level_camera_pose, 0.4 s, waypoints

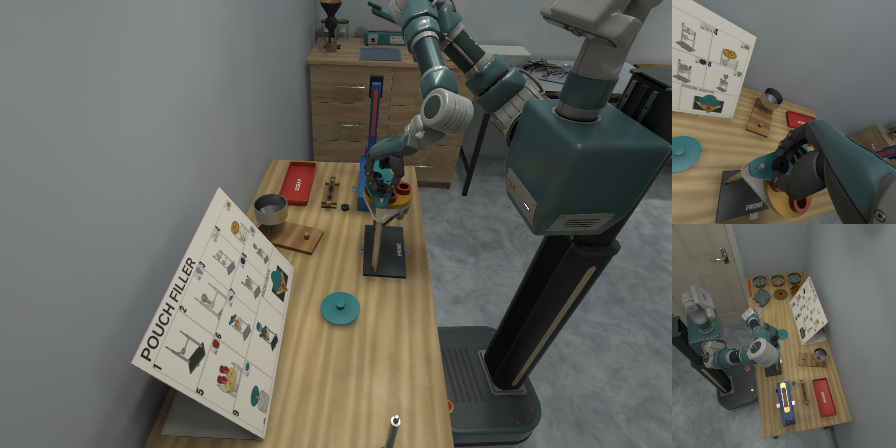R 108 471 682, 0 100 0, -82 0 58, 19, tips 15 29 124, 24 62 125, 6 64 125, -10 41 58, -21 40 52. Base. Camera 734, 0 65 76, 100 0 0
R527618420500600500418500558019t500500500i500500500m500500500r500500500l500500500 B500500500

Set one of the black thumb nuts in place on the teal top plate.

R527615418500600500418500558005t501513496i499494498m500493498r499501498l500502498
